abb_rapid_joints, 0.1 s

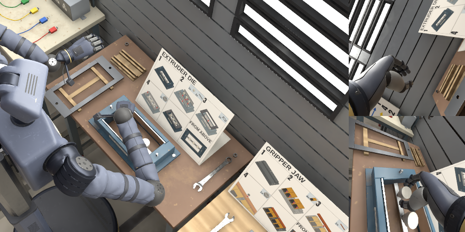R joints 40 26 -69 113 33 -67 24, 423 38 922, 0 -2 -100, 62 79 -1, 43, tips 15 18 125, 24 76 126, 6 75 126, -9 41 60, -22 41 55. L joints 61 78 -102 128 -47 -56 91, 516 317 1053, 79 21 -57, -60 43 -67, 20, tips 15 -29 124, 21 -64 125, 4 -64 125, -12 -65 121, -28 -66 109. Torso joints 799. Base. Camera -118 -780 2677, 36 34 -87, 76 -65 6
T_ROB_R: MoveAbsJ [40.3,26.5,-69.3,113.1,33.2,-66.7,23.8], vmax, fine, tool0;
T_ROB_R: g_MoveTo 43.0;
T_ROB_R: Set_thumb [15.2,17.5,124.5];
T_ROB_R: Set_index [24.2,75.8,126.1];
T_ROB_R: Set_middle [6.4,75.1,125.5];
T_ROB_R: Set_ring [-9.4,40.9,59.6];
T_ROB_R: Set_little [-21.6,40.6,54.6];
T_ROB_L: MoveAbsJ [61.2,78.1,-102.3,128.1,-47.4,-55.9,91.2], vmax, fine, tool0;
T_ROB_L: g_MoveTo 20.2;
T_ROB_L: Set_thumb [15.0,-29.1,124.3];
T_ROB_L: Set_index [20.8,-64.3,125.3];
T_ROB_L: Set_middle [3.8,-64.2,125.0];
T_ROB_L: Set_ring [-12.3,-64.9,121.3];
T_ROB_L: Set_little [-28.1,-66.4,109.4];
Set_torso [798.7];
Set_base [0.0,0.0,0.0];

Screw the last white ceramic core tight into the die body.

T_ROB_R: MoveAbsJ [48.4,28.8,-73.2,105.9,60.0,-57.1,-9.0], vmax, fine, tool0;
T_ROB_R: Set_thumb [15.2,18.5,124.5];
T_ROB_R: Set_index [24.2,75.9,126.0];
T_ROB_R: Set_middle [6.4,75.3,125.5];
T_ROB_R: Set_ring [-9.5,40.5,63.8];
T_ROB_R: Set_little [-21.6,40.6,57.6];
T_ROB_L: g_MoveTo 19.8;
T_ROB_L: Set_thumb [15.1,-29.1,124.3];
T_ROB_L: Set_ring [-12.4,-64.5,121.4];
T_ROB_L: Set_little [-28.0,-66.5,109.4];
Set_base [-0.1,0.0,0.0];
